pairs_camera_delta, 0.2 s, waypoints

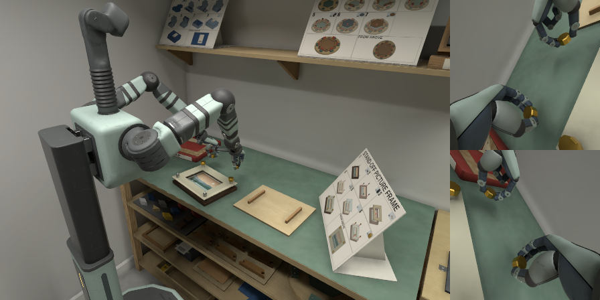R 56 78 1380, 1 90 44, 38 -41 83, 19, tips 13 24 104, 20 55 105, 5 56 105, -8 34 49. L -65 28 1495, 1 90 44, -91 19 -38, 18, tips 13 -25 104, 20 -55 105, 5 -56 105, -8 -35 49. Base. Camera 1617, -1 -90 -43

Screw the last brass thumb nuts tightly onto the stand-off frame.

R: position x=-22 y=+2 z=-30 rotation rx=-0.2 ry=-11.9 rz=-5.6 grip=-15 thumb thumb_x=+2 thumb_y=+11 thumb_z=-3 index index_x=-1 index_y=-5 index_z=-1 middle middle_x=+0 middle_y=-5 middle_z=-1 ring ring_x=+0 ring_y=+1 ring_z=-1 | L: position x=-32 y=-2 z=-31 rotation rx=+0.3 ry=+3.3 rz=+2.1 grip=-15 thumb thumb_x=+1 thumb_y=-14 thumb_z=-4 index index_x=-1 index_y=+7 index_z=-2 middle middle_x=+0 middle_y=+7 middle_z=-2 ring ring_x=+0 ring_y=+0 ring_z=+0 | base forward=+0 left=+0 turn_left=+0.0
